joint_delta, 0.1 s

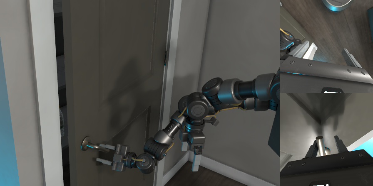R joints 77 19 -124 57 2 -72 69, 815 -339 840, 86 -52 -3, 25 46 -85, 53. L joints 135 -17 -137 81 -32 50 -164, 523 -51 1002, 0 0 -100, 0 100 0, 110. Torso joints 641. Camera 908 836 1685, -19 -89 -42, -98 18 5

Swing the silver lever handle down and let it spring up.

R461464504421556528552497 L496498496492501505496500
